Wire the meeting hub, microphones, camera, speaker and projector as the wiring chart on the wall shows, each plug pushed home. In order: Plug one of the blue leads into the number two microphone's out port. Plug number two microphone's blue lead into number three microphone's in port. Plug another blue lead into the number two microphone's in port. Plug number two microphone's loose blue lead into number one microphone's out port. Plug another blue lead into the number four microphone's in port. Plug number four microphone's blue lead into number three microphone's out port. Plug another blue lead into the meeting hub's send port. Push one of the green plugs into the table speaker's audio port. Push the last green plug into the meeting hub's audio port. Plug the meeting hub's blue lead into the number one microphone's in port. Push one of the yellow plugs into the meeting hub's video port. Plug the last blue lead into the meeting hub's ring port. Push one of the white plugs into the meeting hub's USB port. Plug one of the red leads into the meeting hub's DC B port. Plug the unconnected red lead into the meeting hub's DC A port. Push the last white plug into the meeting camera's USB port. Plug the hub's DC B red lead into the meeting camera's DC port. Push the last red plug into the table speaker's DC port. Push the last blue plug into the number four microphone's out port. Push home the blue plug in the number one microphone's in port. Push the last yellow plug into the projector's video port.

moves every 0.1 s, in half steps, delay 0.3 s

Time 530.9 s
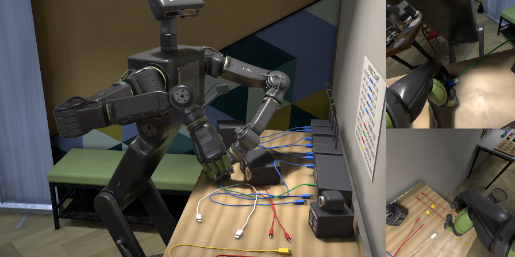C520 R525628518546584529519523404008t518531606i518564608m506544574r490540566l479539560e422598529 L523701644496598522599502511018t517476607i517430608m506457575r490460566l479461560e583617687

Li501505500
Lt501498500i501505500
Lt500497500i500505500
Lt500496500i500505500
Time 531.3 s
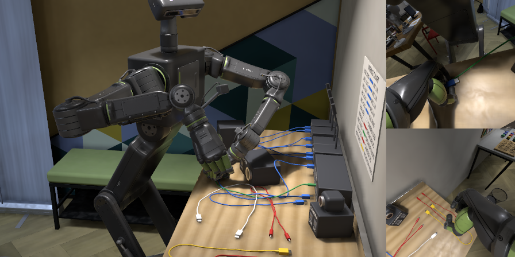C520 R525628518546584529519523404008t518531606i518564608m506544574r490540566l479539560e422598529 L523701644496598522599502511010t517471607i518435608m506457574r490460566l479461560e583617687

Li500505500
Lt501493496i502508496m500500498r500500498l500500498
Lt502484491i503515490m500500497r500500497
Lt503478486i505521485m500500497l501500497
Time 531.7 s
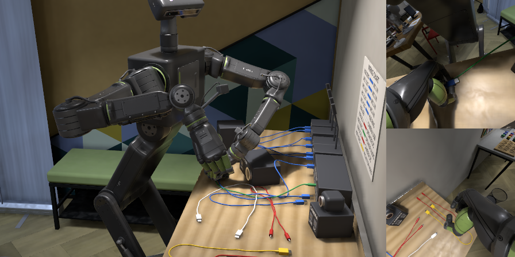C520 R525628518546584529519523404008t518531606i518564608m506544574r490540566l479539560e422598529 L523701644496598522599502511005t517469607i518441608m506457574r490460566l479461560e583617687

Lt503478487m500500497r500500497
Lm500500497r500500497l501499497
Lm500500497
Lt503478486m500500497r500500497l500500498
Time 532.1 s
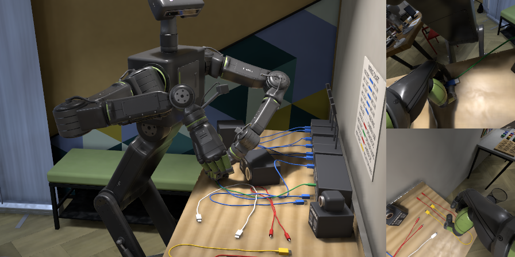C520 R525628518546584529519523404008t518531606i518564608m506544574r490540566l479539560e422598529 L523701644496598522599502511004t518468607i520442608m506457572r490460564l479461558e583617687

Lm500500497l500500498
Lm500500497r500500497l500500498
hold
Li505522485m500500497r499499498l500499498
